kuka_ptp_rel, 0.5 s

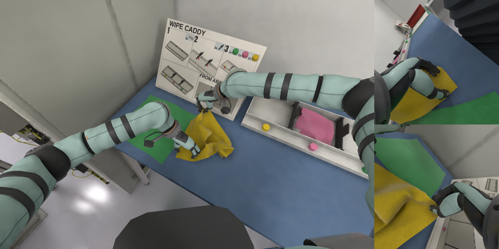R joints 71 54 -81 91 92 -39 10, 533 -125 62, 0 0 -100, 59 81 0, 0, tips 14 33 103, 20 45 105, 5 44 105. L joints 53 24 -60 89 105 -79 -31, 376 -37 14, 0 0 -100, 41 91 0, 46, tips 13 -10 105, 20 -69 105, 5 -69 105. Torso joints 280. Base. Camera 115 -9 577, 57 -7 -82, -11 -99 1

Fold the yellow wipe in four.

R: PTP_REL {A1 -0.02, A2 -0.18, A3 0.05, A4 -0.42, A5 0.41, A6 -0.04, A7 -0.45}
L: PTP_REL {A1 -0.47, A2 -0.63, A3 -0.08, A4 -1.47, A5 -0.30, A6 0.34, A7 -1.31}
L: GRIP(46.4)
